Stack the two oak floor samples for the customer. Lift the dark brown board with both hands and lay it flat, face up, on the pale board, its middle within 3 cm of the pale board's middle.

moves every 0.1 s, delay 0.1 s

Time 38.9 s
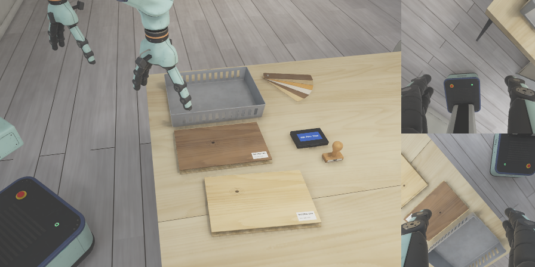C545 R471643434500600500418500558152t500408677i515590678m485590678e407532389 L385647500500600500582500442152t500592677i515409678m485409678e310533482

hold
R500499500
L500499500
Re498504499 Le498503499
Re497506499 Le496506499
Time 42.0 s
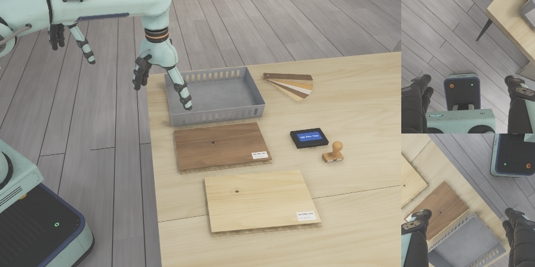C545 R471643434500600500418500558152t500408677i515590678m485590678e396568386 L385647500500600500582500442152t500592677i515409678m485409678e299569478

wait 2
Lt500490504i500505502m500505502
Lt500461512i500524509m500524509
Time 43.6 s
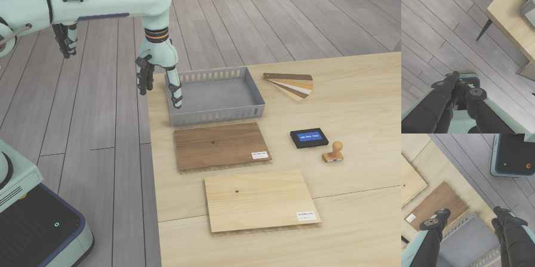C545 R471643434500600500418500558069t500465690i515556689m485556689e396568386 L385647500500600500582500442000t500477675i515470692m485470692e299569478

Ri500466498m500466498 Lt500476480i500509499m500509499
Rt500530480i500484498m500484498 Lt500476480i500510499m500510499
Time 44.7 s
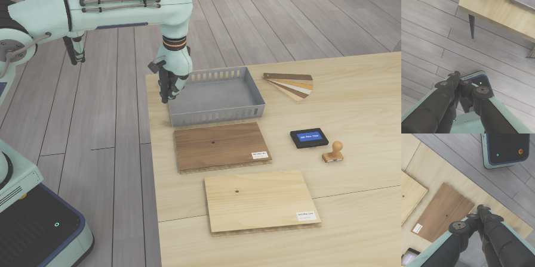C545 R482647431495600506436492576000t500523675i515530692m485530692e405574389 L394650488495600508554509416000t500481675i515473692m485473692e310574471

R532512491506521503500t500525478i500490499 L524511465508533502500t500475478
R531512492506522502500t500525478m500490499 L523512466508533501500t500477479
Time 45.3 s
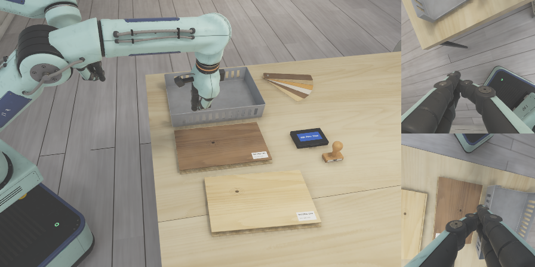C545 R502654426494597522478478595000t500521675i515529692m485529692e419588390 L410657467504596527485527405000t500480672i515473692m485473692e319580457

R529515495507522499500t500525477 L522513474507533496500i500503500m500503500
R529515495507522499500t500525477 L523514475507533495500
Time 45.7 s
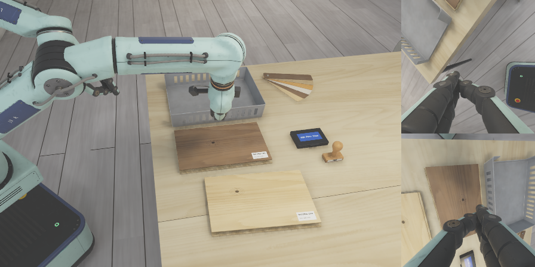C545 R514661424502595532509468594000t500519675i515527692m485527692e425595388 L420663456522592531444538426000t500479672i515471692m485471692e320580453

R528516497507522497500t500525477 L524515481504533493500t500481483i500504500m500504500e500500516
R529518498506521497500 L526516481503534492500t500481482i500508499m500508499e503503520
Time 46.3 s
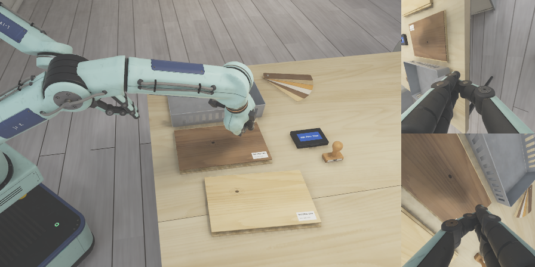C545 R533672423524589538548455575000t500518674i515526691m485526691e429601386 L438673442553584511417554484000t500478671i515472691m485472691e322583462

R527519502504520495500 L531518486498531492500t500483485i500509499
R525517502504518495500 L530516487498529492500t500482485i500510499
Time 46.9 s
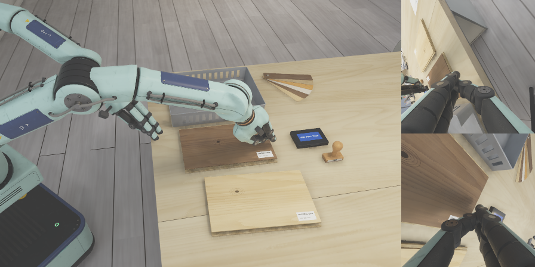C545 R550683423545583532569445547000t500518674i515526691m485526691e432607390 L456683432560576474431566531000t500478671i515472691m485472691e335607483

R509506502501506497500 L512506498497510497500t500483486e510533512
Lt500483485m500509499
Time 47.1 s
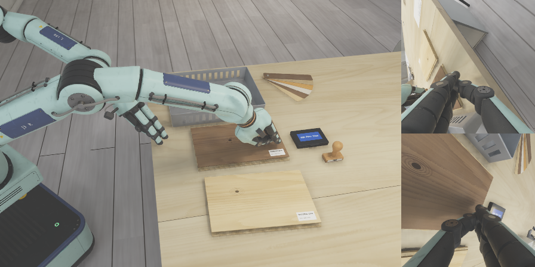C545 R553685423550582529571442541000t500518674i515526691m485526691e433608392 L460685430558573465437568538000t500477671i515472691m485472691e339617487

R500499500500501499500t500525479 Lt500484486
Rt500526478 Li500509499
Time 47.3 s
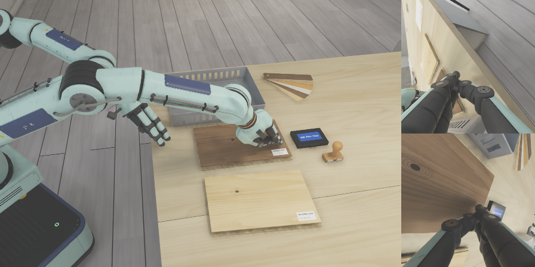C545 R554686424551581529571441539000t500518674i515526691m485526691e433609393 L462686430558572462439569539000t500477671i515472691m485472691e340621488

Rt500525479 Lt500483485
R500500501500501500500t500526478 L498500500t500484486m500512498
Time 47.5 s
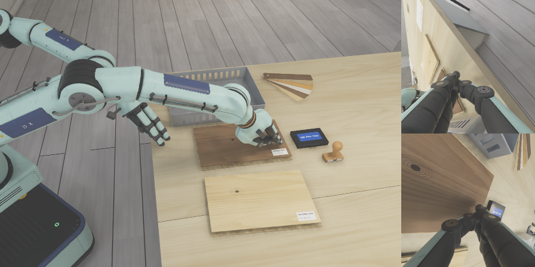C545 R554685424552581528571441539000t500518674i515526691m485526691e433608393 L461685430558572462439569539000t500477671i515472691m485472691e340620488

R503499505500504500500t500525479 L488500498501500501500i500508499m500508499
R507500510500508500500t500526478 L475500495502500502500t500483485m500509499
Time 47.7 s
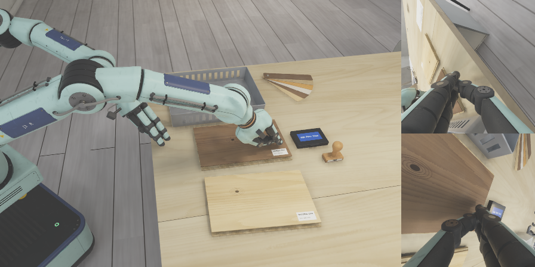C545 R554686424552581528571441539000t500518674i515526691m485526691e433608393 L461686430558572462439569539000t500477671i515472691m485472691e339620489

R512501516500512500500t500525479 L460499493502500503500t500484486m500510499
R516501520500515500500t500526478 L450500491502500504500i500509499m500510499
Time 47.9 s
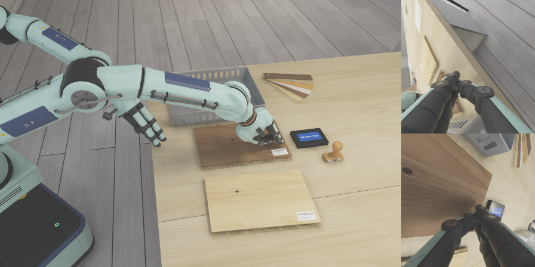C545 R556686426553581525573441535000t500518674i515526691m485526691e433609396 L457686429557573463439568540000t500477671i515472691m485472691e337616490

R517500522499516500500t500525479 L448501491502500503500t500483485m500508499
R516500520499515500500t500526478 L453501491t500484486m500507499
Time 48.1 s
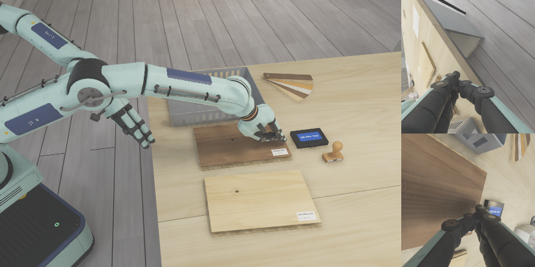C545 R559686430555581520577442527000t500518674i515526691m485526691e434614403 L446686427556575464437566541000t500477671i515472691m485472692e332608492

R512500516500512499500t500525479 L463500493501501502500
R508501511500508499500t500526478 L475500495m500509499
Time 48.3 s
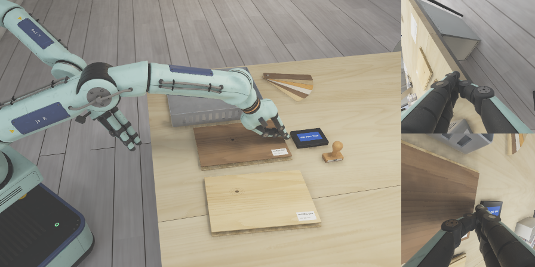C545 R562686434556582513579442518000t500518674i515526691m485526691e436621409 L436686425555576465437566541000t500477671i515472691m485472691e327599491

R504500505t500525479 L488500497t500484487m500510499
Rt500526478
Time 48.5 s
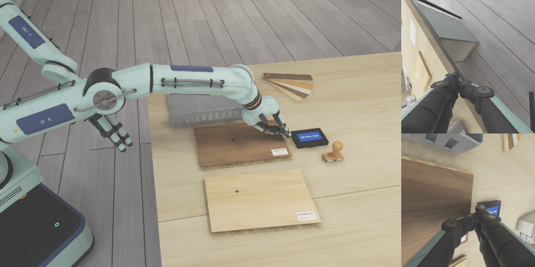C545 R564686436557581510580442513000t500518674i515526691m485526691e437627412 L430686424554576465436565542000t500477671i515472691m485472691e324595491

R501499500t500525479 Lm500509499
Rt500526478 L500500500m500508499
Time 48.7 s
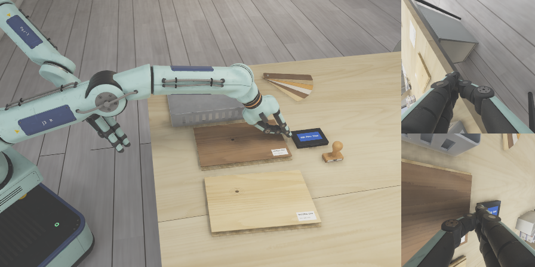C545 R565686436558581509580442513000t500518674i515526691m485526691e437628413 L429686424554577465436564542000t500477671i515472691m485472692e324595491

Rt500525479
Rt500526478 Lt500484486
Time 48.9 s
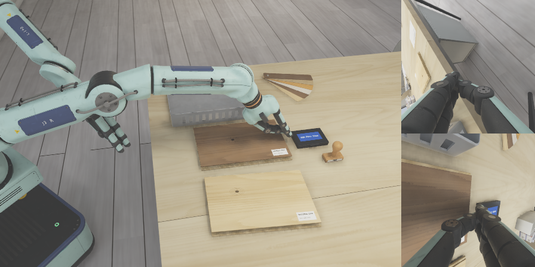C545 R565686436558581509580442513000t500518674i515526691m485526691e437628413 L430686424554577465436564542000t500477671i515472691m485472692e324595491

R500505500t500525479
R502514500t500526478 L501499499m500509499
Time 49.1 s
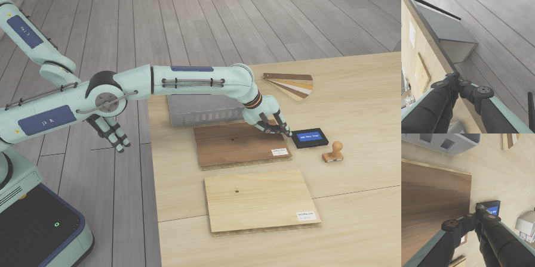C545 R565686436558581509580441513000t500518674i515526691m485526691e437628413 L429686424554577465436564542000t500477671i515472691m485472691e324595491

R502518500t500525479 Lt500479481i500509499
R501516500t500526478 Lt500482484
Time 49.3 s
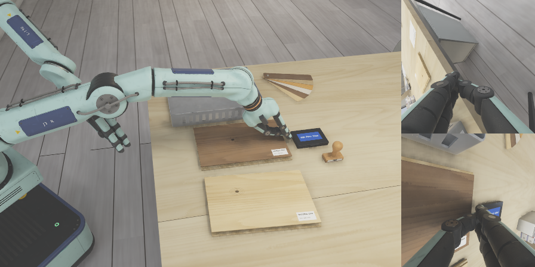C545 R565690437558581509580442513000t500518674i515526691m485526691e438630413 L430686423554577465436564542000t500477671i515472691m485472691e324595491

R499509500t500525479 Lt500485487i500509499
R497509499t500525478m500495500 Lt500483485i500509499m500509499
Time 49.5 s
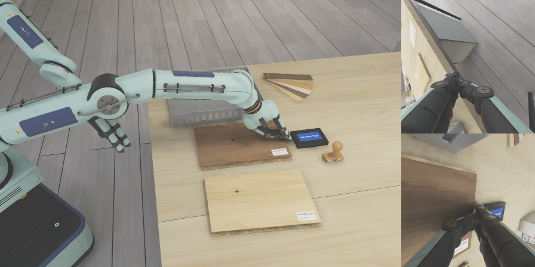C545 R565691437558581509580441513000t500519674i515526691m485526691e438631413 L430686423554577465436564542000t500477671i515472692m485472691e324595491

R494509499t500525479 Lt500482485
R489508498500501502500t500526477 Lt500483486
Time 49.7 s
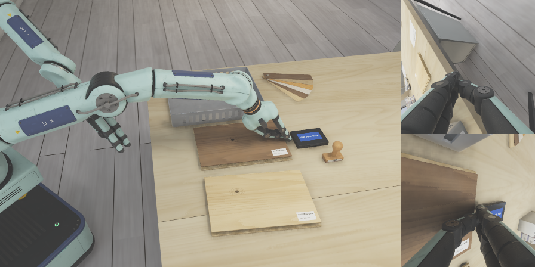C545 R565692436559580509579440513000t500521673i515527692m485527692e437629413 L430686423554577465436564542000t500477671i515471692m485472691e324595491

R482506497499501504500m500495500 L500501500t500482485
R474505495499500506500t500525477m500496500 Lt500483486i500508498
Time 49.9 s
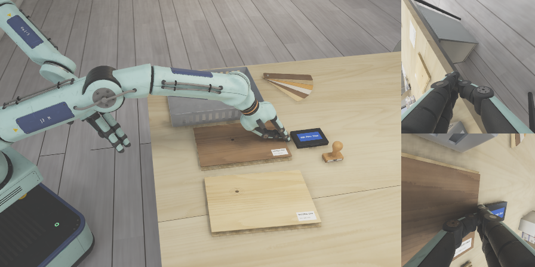C545 R563692436559581509580441512000t500522672i515529692m485529692e436625413 L430686423554577465436564542000t500477671i515471692m485472691e324595491

R466503494499500507500t500521480i500492499 L500503500t500482486
R459502493499500508500m500494499 L500504500t500483487i500510498
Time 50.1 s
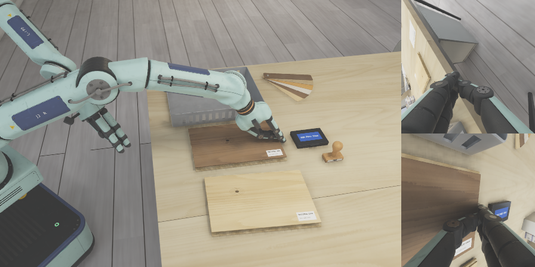C545 R557692435556583509582443513000t500522672i515529692m485530692e434618413 L430686423554577465436564542000t500476671i515472691m485471692e324596491

R456502492498500509500t500520482m500495500 L501506501i500511498m500509498
R455501491498500510500t500520481m500493499 L501507501t500483487i500512498
